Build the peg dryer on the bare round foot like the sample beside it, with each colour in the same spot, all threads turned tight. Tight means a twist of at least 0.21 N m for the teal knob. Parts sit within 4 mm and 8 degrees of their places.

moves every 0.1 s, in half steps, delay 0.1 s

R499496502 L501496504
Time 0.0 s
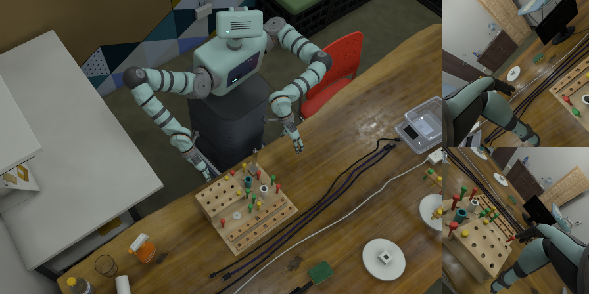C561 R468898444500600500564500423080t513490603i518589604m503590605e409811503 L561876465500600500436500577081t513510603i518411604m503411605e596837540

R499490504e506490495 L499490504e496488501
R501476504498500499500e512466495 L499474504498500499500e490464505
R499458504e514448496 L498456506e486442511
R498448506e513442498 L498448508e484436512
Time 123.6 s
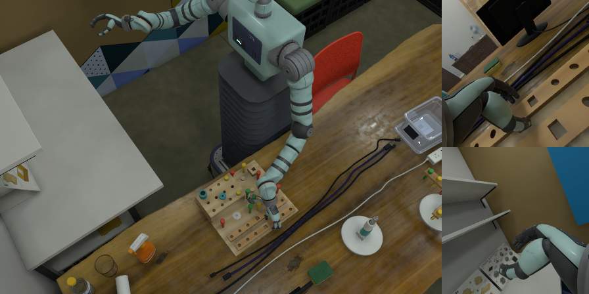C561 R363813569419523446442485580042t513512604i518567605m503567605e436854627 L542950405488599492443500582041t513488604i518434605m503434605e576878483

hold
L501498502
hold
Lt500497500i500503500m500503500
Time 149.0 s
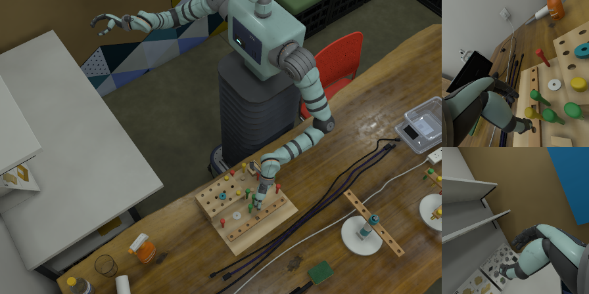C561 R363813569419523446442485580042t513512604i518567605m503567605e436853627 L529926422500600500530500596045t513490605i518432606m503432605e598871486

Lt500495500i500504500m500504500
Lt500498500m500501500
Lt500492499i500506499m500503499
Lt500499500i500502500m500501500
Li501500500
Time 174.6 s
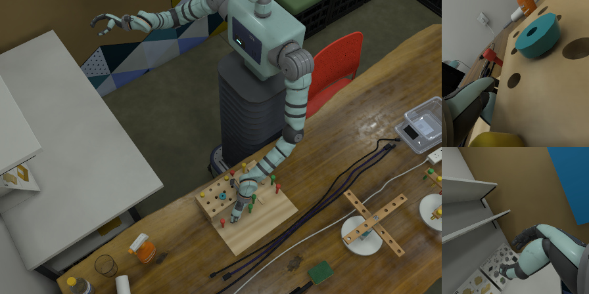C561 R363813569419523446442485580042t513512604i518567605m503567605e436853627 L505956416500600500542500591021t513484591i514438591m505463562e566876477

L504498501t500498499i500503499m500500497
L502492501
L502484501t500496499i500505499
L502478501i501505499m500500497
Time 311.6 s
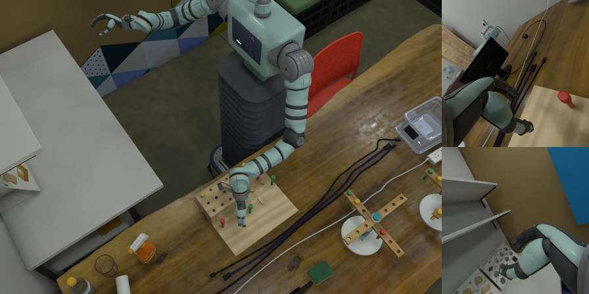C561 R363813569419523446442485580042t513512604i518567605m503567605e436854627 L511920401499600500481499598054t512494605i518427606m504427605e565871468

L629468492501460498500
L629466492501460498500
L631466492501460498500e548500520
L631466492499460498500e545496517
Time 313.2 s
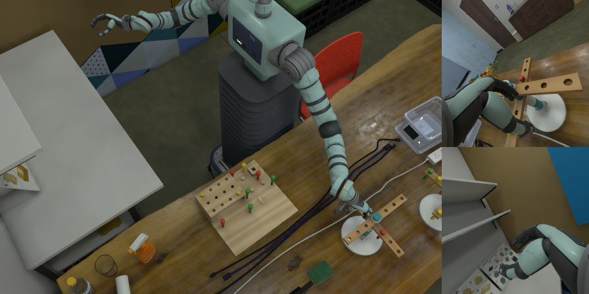C561 R363813569419523446442485580042t513512604i518567605m503567605e436854626 L624892392499600501402499519056t512495605i518427606m504427605e601862472

L595474494499472498500
L565482498500480500500
L533488501500488500500
hold
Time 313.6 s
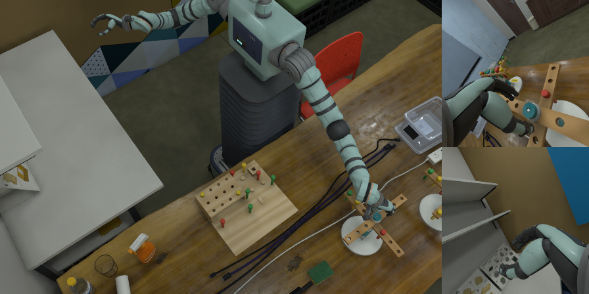C561 R363813569419523446442485580042t513512604i518567605m503567605e436854626 L643887391499600501400499499056t512495605i518427606m504427605e606851464

L499496502499500498500
hold
L499498502
L500510500
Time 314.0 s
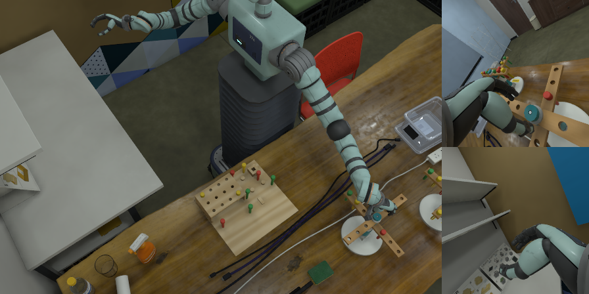C561 R363813569419523446442485580042t513512604i518567605m503567605e436854626 L643887391500600500400500499056t512495605i518427606m504427605e606851464

L499522502
L499528502
L501528502
L499526502
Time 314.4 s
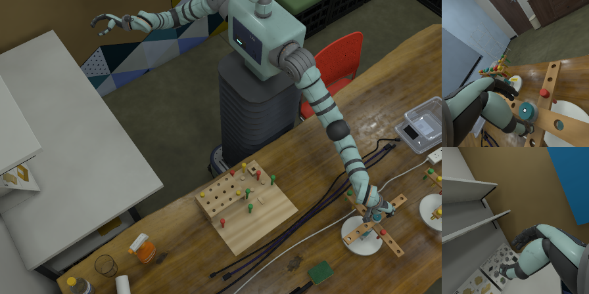C561 R363813569419523446442485580042t513512604i518567605m503567605e436854626 L643893391500600500400500499056t512495605i518427606m504427605e605852464

L499522502
L499512502
hold
hold
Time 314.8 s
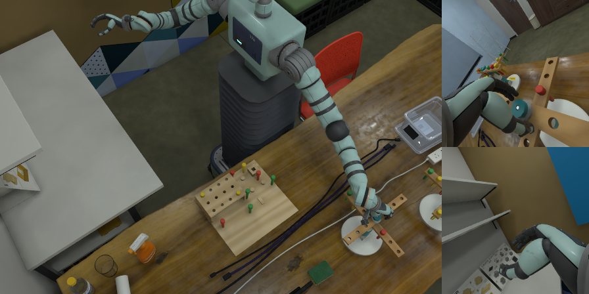C561 R363813569419523446442485580042t513512604i518567605m503567605e436854626 L643897391500600500400500499056t512495605i518427606m504427605e605852464

hold
hold
hold
L499496504
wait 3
Lt500495500i500504500m500506500
Lt500490500i500510500m500511500
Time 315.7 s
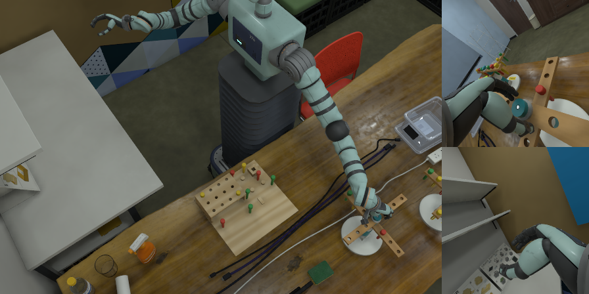C561 R363813569419523446442485580042t513512604i518567605m503567605e436854626 L643897391500600500400500499056t512495605i518427606m504427605e605853465

Lt500489500i500511500m500512500
Lt500490500i500511500m500512500
Lt500490500i500513500m500512500
Lt500490500i500506500m500505500
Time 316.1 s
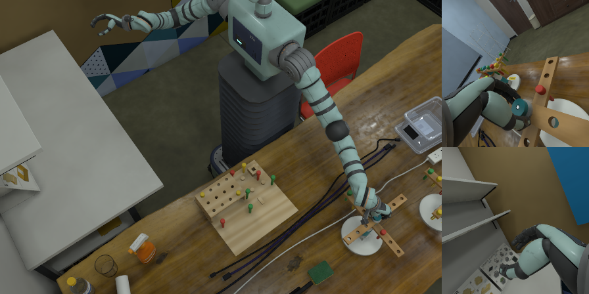C561 R363813569419523446442485580042t513512604i518567605m503567605e436854626 L643897391500600500400500499031t512484605i518439606m504441606e605853465

Lt500490500i500507500m500501500
Lt501494498i499505498m500503498
L499496502t502485495i499514496m500508497
Lt503475490i499520492m500512495
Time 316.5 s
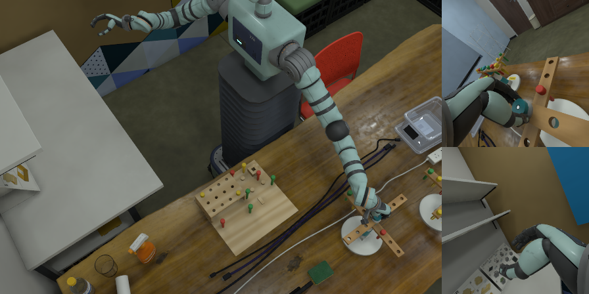C561 R363813569419523446442485580042t513512604i518567605m503567605e436854626 L643897391500600500400500499025t512481605i518443606m504443606e605853465

L499496502500522500500t503472489i499520492
L499494502500558500500t504470489i499520492m500512496e549506554
L501494504499582502500
L500494506499592502500t502471489i498521492m501511496
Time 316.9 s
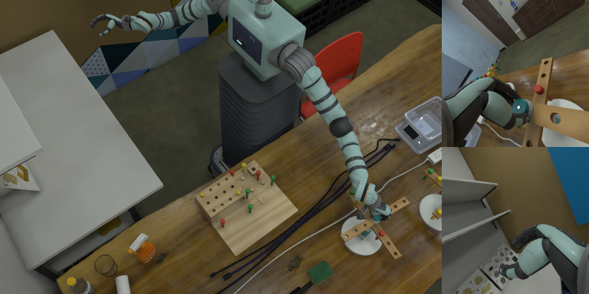C561 R363813569419523446442485580042t513512604i518567605m503567605e436854626 L643897391501600501404500527022t516480604i519445605m503446605e610854470

L497494503498574501500t499470489m501509497
L497494503498536499500t495472490m501507497
Lt492474490i499522492
Lt490475491i499521493
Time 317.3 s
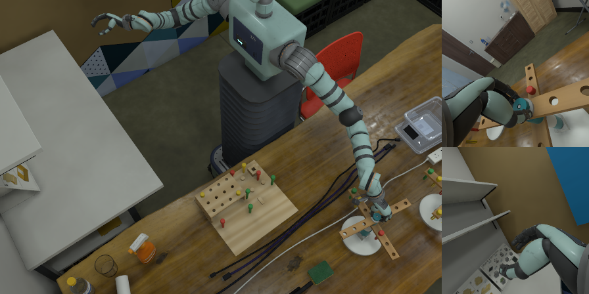C561 R364812569419522446442485580042t513512604i518567605m503567605e436854626 L643897391501600500423501563021t521479604i517443606m502448605e620852481

Lt489476491
Lt489477492i498520493
Lt496486496i500514496m501505498
L499496502501496502500t499496499i501504499m501501499
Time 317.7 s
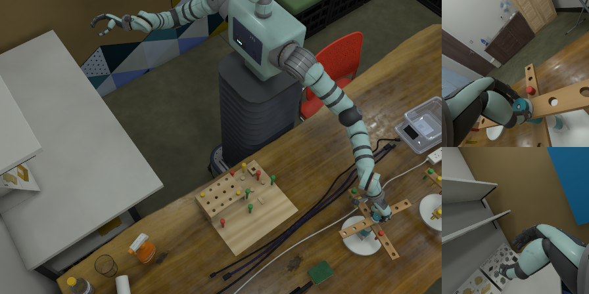C561 R363813569419523446442485580042t513512604i518567605m503567605e436854626 L643897391501600500422501563021t519479604i519443606m502447605e620852481

L499496502501492502500t501501500i500499500m500499500
L498496501500490500500t500501500i499499500
L498496501500488500500t500501500i499498500m500498500
L498496501500490500500t500502500i500498500m500497500
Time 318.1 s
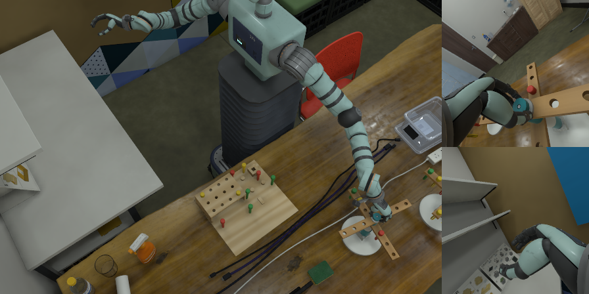C561 R363813569419522446442485580042t513512604i518567605m503567605e436854626 L643897391500600500418500558025t520481605i519441606m502446605e619852480

L500496500500484500500t498506500i500494499m500491500
L500496500500458500500t495510500i499491499m501488500
L500496500501434498500t494507500i499493499m501487500
L499496502501424498500t495504500m501493500e448500437
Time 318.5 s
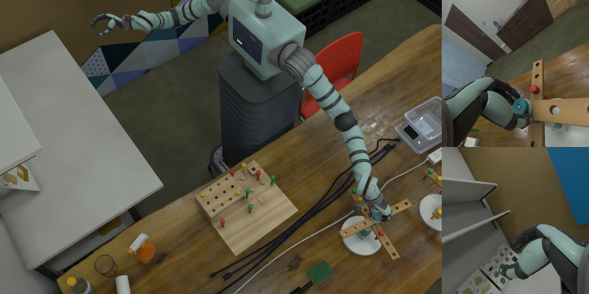C561 R363813569419522446442485580042t513512604i518567605m503567605e436854626 L643897391499600500407499537040t518487605i518434606m502436605e615853476

L498498501501432498500m501498500
L498496501501462498500t498500500i500501500
Li500501500
hold
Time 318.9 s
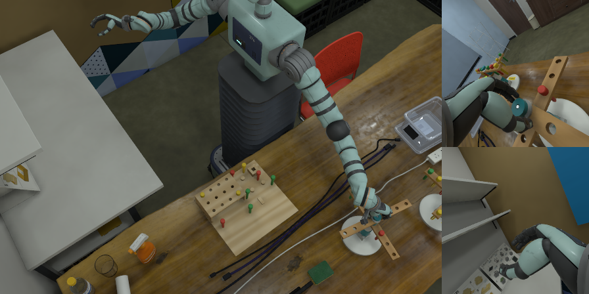C561 R363813569419523446442485580042t513512604i518567605m503567605e436854626 L642897391500600500400500499045t514490605i518432605m503432605e606853465

hold
hold
Lt499499500i500501500m500501500
Lt499493500i500507500m500507500
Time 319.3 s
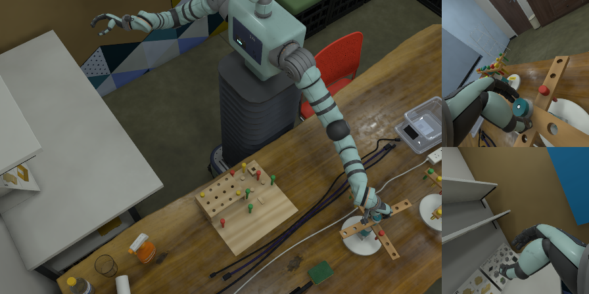C561 R363813569419522446442485580042t513512604i518567605m503567605e436854626 L643897391500600500400500499045t513489605i518432605m503432605e606853465

Lt500488500i500512500m500512500
Lt500488500i500512500m500512500
L501496502t500489500i500510500m500511500
Lt500501500i500499500m500505500
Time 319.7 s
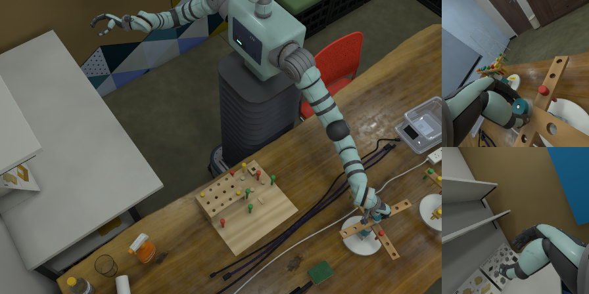C561 R363813569419523446442485580042t513512604i518567605m503567605e436854626 L643897391500600500400500499026t513481605i518441606m503443606e606853465

Lt501492498i499506498m500502499
Lt502479493i499513496m500504497
Lt503473491i499517495m500506497
L499496502500528500500t502478493i499514496
L499496502500566500500t501479493i499516495m501508497
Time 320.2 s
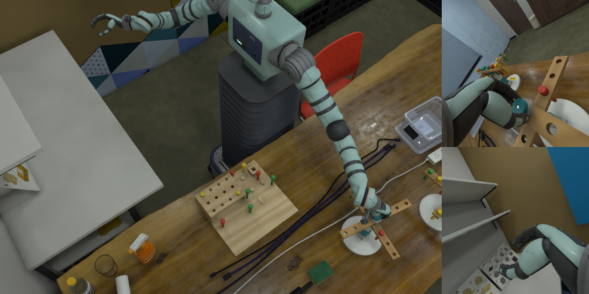C561 R363813569419523446442485580042t513512604i518567605m503567605e436854626 L643897391500600500400500502024t513479604i518442606m503444605e606853465

L501496504499586502500t500476492i499517495m501509497
L501496504499592502500t500474490i500520493
L499496502498566501500t498472489i500522492m501507497
L498496499498528501500m501505498e522486519
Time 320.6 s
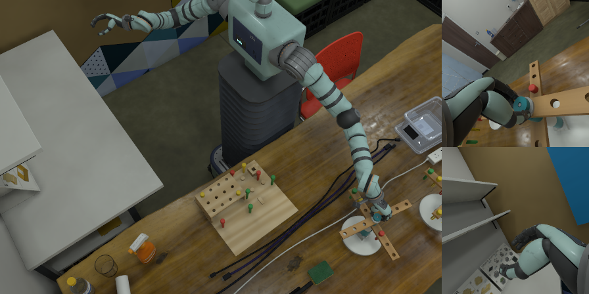C561 R363813570419522446442485580042t513512604i518567605m503567605e436854626 L643897392500600501419500558020t520478604i516442606m503448604e618852478

Lt492473489i501523491
L495496496500502500500
Lt496475491i501521493m500503499
L496496499500498500500t497488497i499510498m500502499
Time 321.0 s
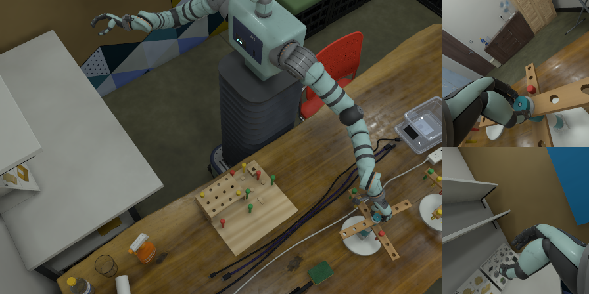C561 R363813569419522446442485580042t513512604i518567605m503567605e436853626 L643897392500600500423500563020t519478604i519442606m504448604e620851481

L496496499500494500500t502500500i499500500m500501500
L496496499500490500500t501501500i499499500m500499500
L496496499500488500500t501501500i499498500m500499500
L498498499500488500500t500501500i499498500m500498500
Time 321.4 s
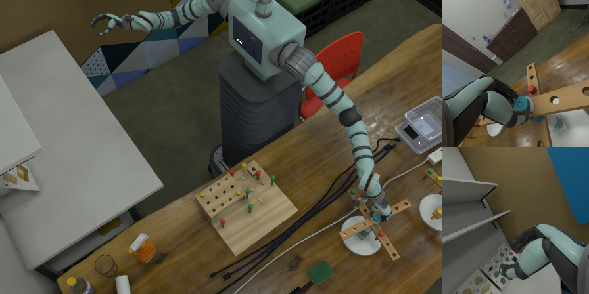C561 R363813569419522446442485580042t513512604i518567605m503567605e436853627 L643897391500600500419500558024t521480604i517440606m503447605e619851480

L500498500500490500500t500503499i499497499m500496499
Lt496510500i500492500m500489500
L499496502t494509500m500486500
Lt494506500i501496500m500489501
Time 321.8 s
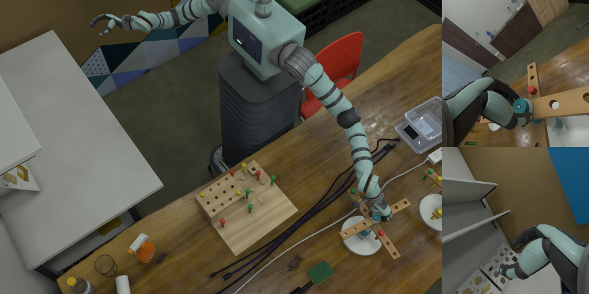C561 R363813569419523446442485580042t513512604i518567605m503567605e436853626 L643897391500600500416500554035t519485604i516435606m503440604e618852479

Lt496502500
Lt497501500
Li501500500
Lt499500500
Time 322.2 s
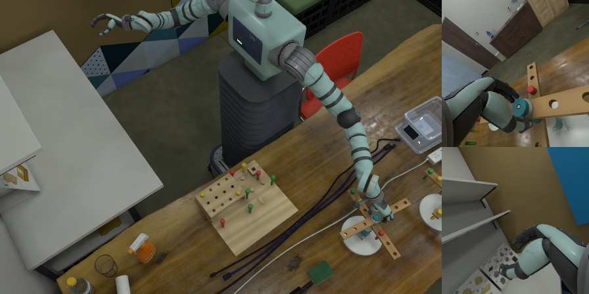C561 R363813569419523446442485580042t513512604i518567605m503567605e436853626 L643897391500600500416500554044t514489604i517433606m503432605e618852479

hold
hold
hold
hold
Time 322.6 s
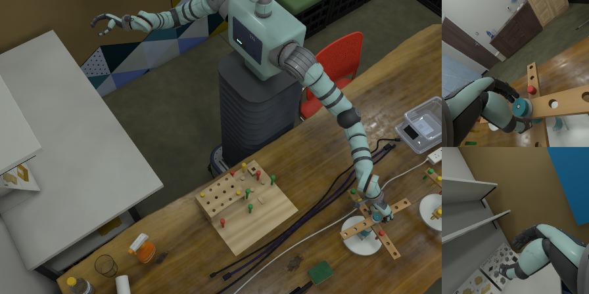C561 R363813569419523446442485580042t513512604i518567605m503567605e436853626 L643897391500600500416500554044t513489604i518432606m503432605e618852479

L499496502500488500500
L499496502500476500500
L500496500500470500500
L500496500500468500500
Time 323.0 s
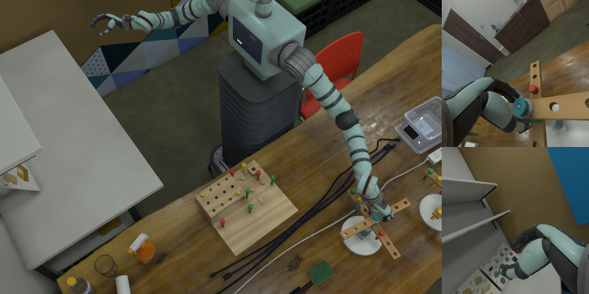C561 R363813569419522446442485580042t513512604i518567605m503567605e436853627 L643897391500600500410500544044t513489604i518432606m503432605e616853477

L499496502500466500500
L499498502500464500500
L499498502501464498500
L499496502501466498500
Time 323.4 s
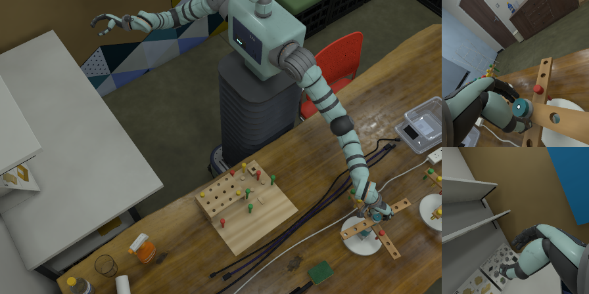C561 R363813569419523446442485580042t513512604i518567605m503567605e436853626 L643897391499600500402499519044t513489604i518432606m503432605e611854471

L499496502500472500500
L499496502500478500500
hold
hold
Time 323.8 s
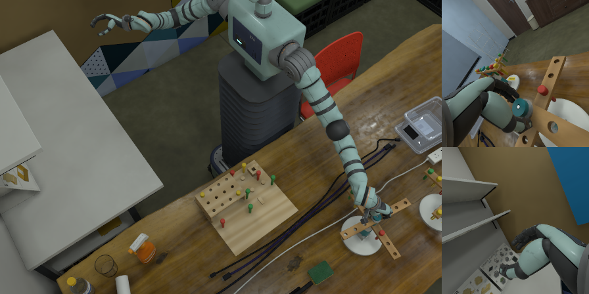C561 R363813569419523446442485580042t513512604i518567605m503567605e436853626 L643897391500600500400500500044t513489604i518432606m503432605e605853465

L501496502500500500500
hold
L499496502t500497500i500503500m500503500
Lt500491500i500509500m500508500
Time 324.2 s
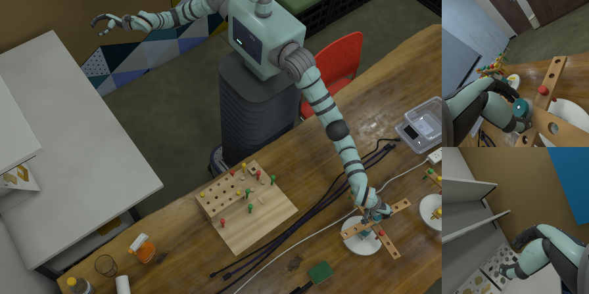C561 R363813569419523446442485580042t513512604i518567605m503567605e436853626 L643897391500600500400500499044t513489604i518433606m503433605e605853465

Lt500488500i500512500m500512500
Lt500489500i500513500m500512500
Lt500490500i500507500m500505500
Lt500503500i500501499m500503500
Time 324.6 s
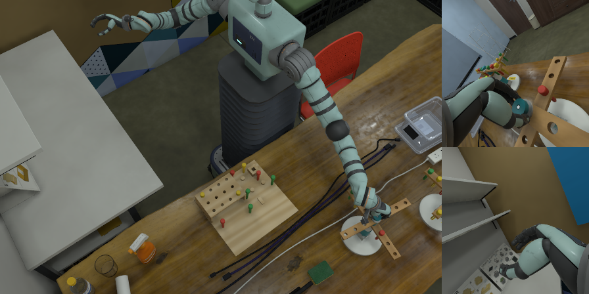C561 R363813569419523446442485580042t513512604i518567605m503567605e436853626 L643897391500600500400500499026t513481605i518442606m503443606e605853465

Lt500489497i499510497m500503499
Lt501478493i499517494m501507497
L499496502500506500500t503469488i499521492m501509496
L499496502500538500500e535504537
L499496502500572500500t503470488i498521492m500510496
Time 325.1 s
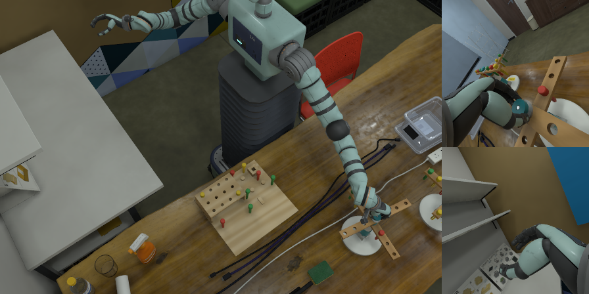C561 R363813569419523446442485580042t513512604i518567605m503567605e436853626 L643897391500600500400500505023t514480604i519444605m504444605e605853465

L501496504500590500500t501471489
L501496504499588502500t497472489i499522492
L499494504499556502500
Lt490473489i502524491m501506497
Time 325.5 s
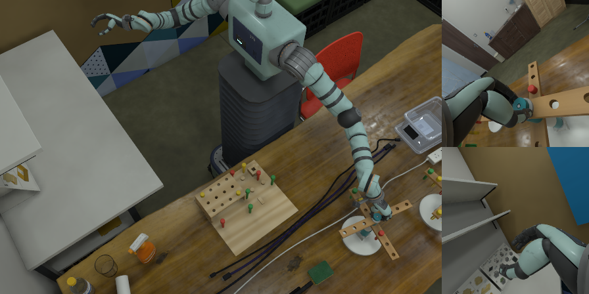C561 R363813570419522446442485580042t513512604i518567605m503567605e436854626 L643897392500600501420500560020t521478604i515443606m503448604e618852479

hold
L494494498498502499500t490473489i501524491m501504498
hold
Lt490474489
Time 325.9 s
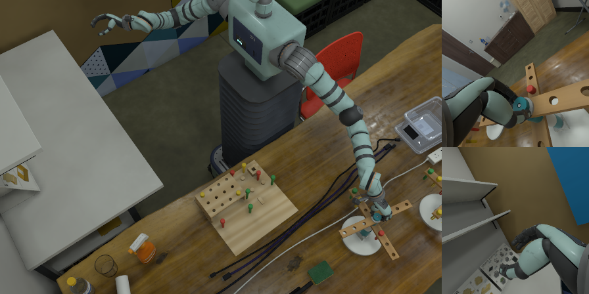C561 R363813569419522446442485580042t513512604i518567605m503567605e436854626 L643897392500600500423500563020t519478604i515442606m503448604e620851481

Lt497481494i501519494m501504499
L497496497500496500500t497493499i500507499m500501500
L495496496500492500500t501500500i499500500m500499500
L494496498500490500500t500501500i499499500
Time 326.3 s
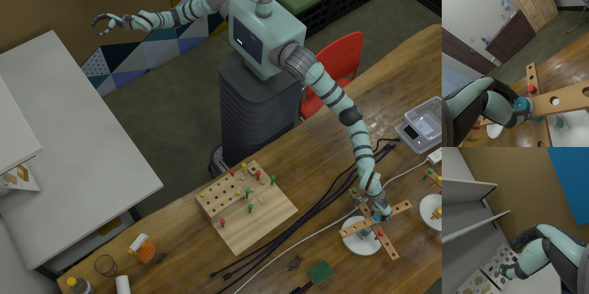C561 R363813570419522446442485580042t513512604i518567605m503567605e436854626 L643897392500600500421500561022t519479604i516442606m503448605e620851481

L496496499500488500500t500501500i499498500m500498500
L499496498500490500500t500502500i500498500m500497500
L500496500500492500500t499505500i500495500m500492500
Lt497510500i501491499m500486500
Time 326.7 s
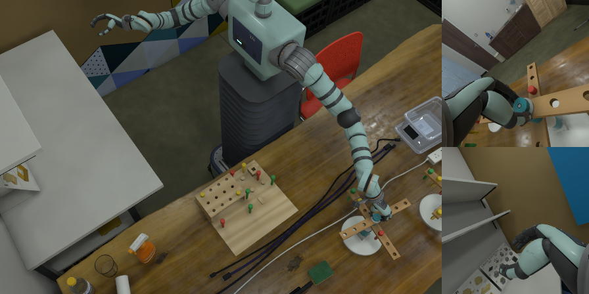C561 R363813569419523446442485580042t513512604i518567605m503567605e436854626 L643897391500600500417500555027t519481605i515439606m503445605e618852479

Lt495508500i502494499m500489500
Lt495505500
hold
Lt498500500m501499501
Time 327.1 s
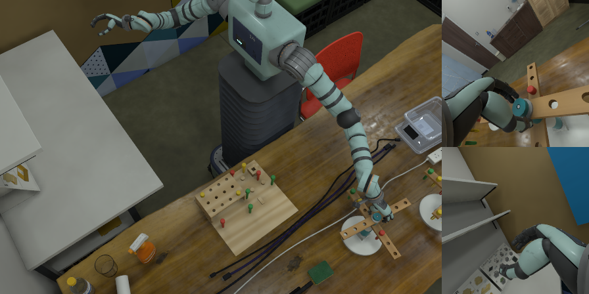C561 R363813569419523446442485580042t513512604i518567605m503567605e436854626 L643897391500600500416500554044t514489605i517432605m503433605e618852479

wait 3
L499494502
L494478498500502500500
L485462494500508500500
L458470481500524500500e506490495
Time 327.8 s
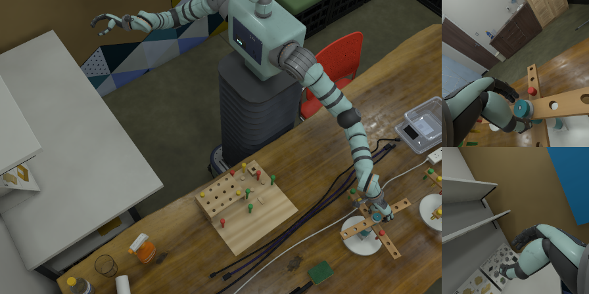C561 R363813569419523446442485580042t513512604i518567605m503567605e436854626 L642894391500600500417500555045t513489605i517432605m504432606e618852479

L428488467500542500500e501492490
L412498458500550500500e494494484
L409502455499552502500
L419512462499546502500
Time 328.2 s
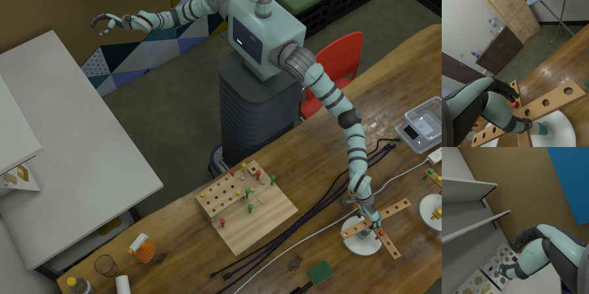C561 R363813569419523446442485580042t513512604i518567605m503567605e436854626 L626892383501600500437500578045t513489605i517432605m504432606e618850476

L438526471500536500500
L465538484499522502500
L488540497
L499524502
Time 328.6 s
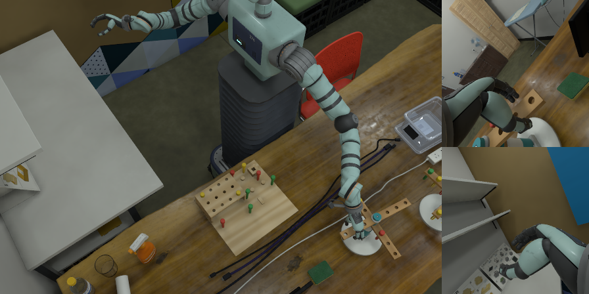C561 R363813569419523446442485580042t513512604i518567605m503567605e436854626 L615899378500600501456499590045t513489605i517432605m504432606e614851473

hold
hold
hold
L502496494
L506496485
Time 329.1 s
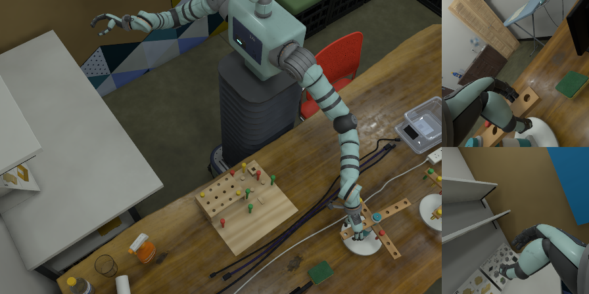C561 R363813569419523446442485580042t513512604i518567605m503567605e436854626 L615902378500600500456500590045t513489605i517432605m504432606e613852473

L509496482
L511496484
L507496492
hold
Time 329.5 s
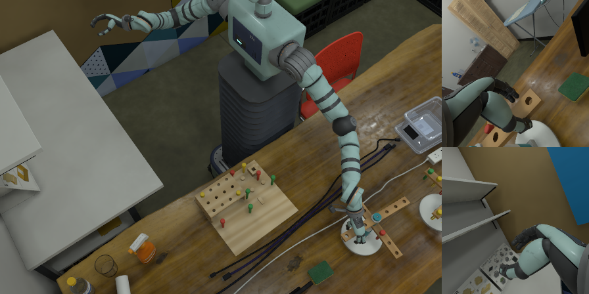C561 R363813569419523446442485580042t513512604i518567605m503567605e436854626 L617902374499600500456499590045t513490605i517432605m504432606e611850468

L499496502
L499496502
hold
L502496501
L502496499
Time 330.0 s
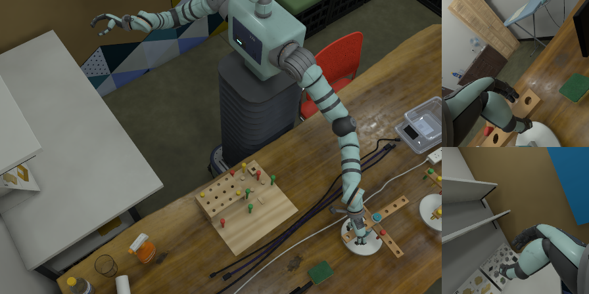C561 R363813569419523446442485580042t513512604i518567605m503567605e436854626 L617902373500600500456500590045t513490605i517432605m504432606e611850468

hold
hold
hold
L499468504t500495500i500505500m500506500
L494440507
